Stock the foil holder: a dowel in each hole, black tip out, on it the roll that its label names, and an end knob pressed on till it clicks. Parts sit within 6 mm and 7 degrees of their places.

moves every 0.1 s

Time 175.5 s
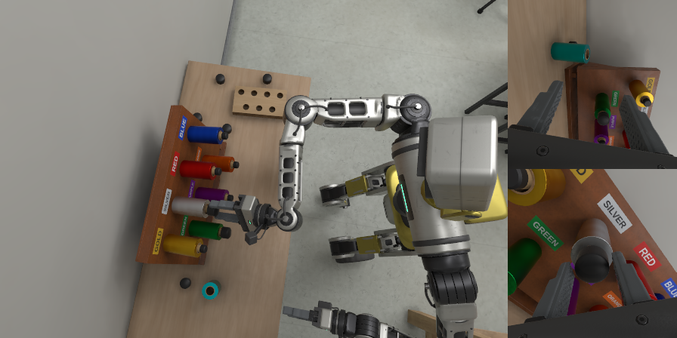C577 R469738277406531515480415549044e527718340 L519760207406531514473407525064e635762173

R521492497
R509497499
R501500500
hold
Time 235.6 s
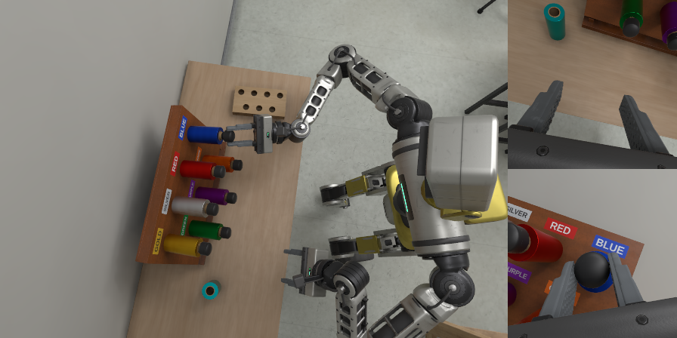C577 R476737331402484487497448585035e568748399 L517739239442581509511497599064e564741181

hold
hold
hold
R499500500500500500510
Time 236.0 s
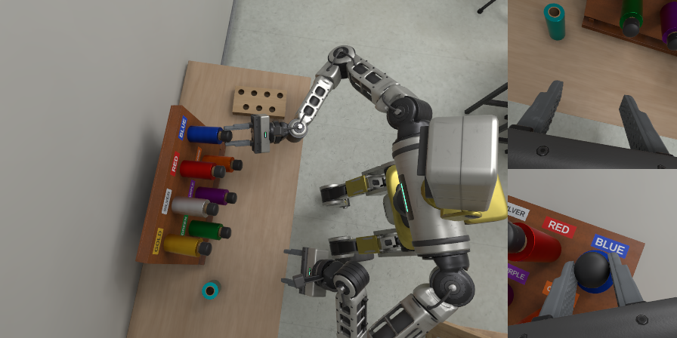C577 R474737331402484487497448585035e568749398 L517739239442581509511497599064e564741181

R499500500500500500509
hold
R500501500
R509499500500502496500
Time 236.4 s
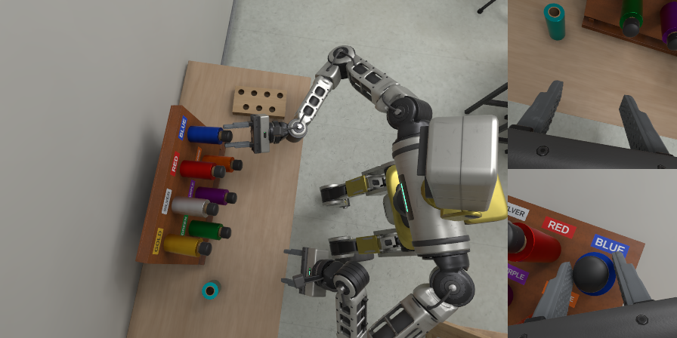C577 R474738331402485487497448585044e568749398 L517739239442581509511497599064e564741181

R524497499500506490500
R526497499501509486500
R513499500501509484500e485496493
R501501500501509484500e478498487
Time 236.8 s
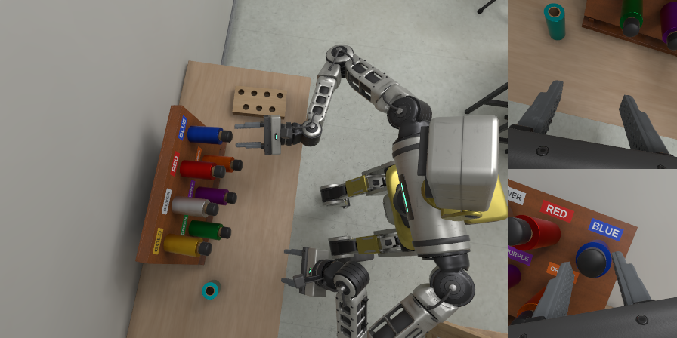C577 R482736331400506499496448585044e565747398 L517739239442581509511497599064e564741181

R498501500501510485500
R498500500500510485460
R498500500500509484460
R499501500501507487470
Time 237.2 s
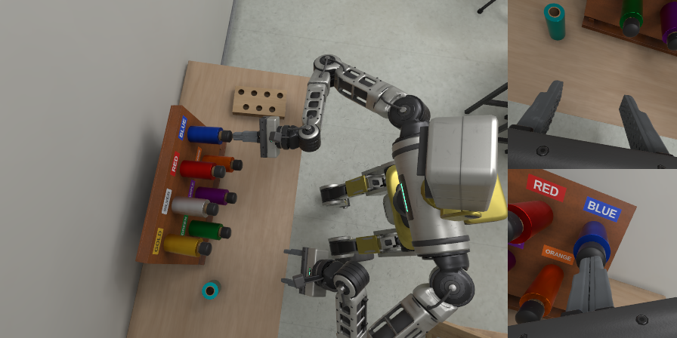C577 R481737331405528513496448585000e555747389 L517739239442581509511497599064e564741181

hold
R496501501500501499500
R489503502
R485505502
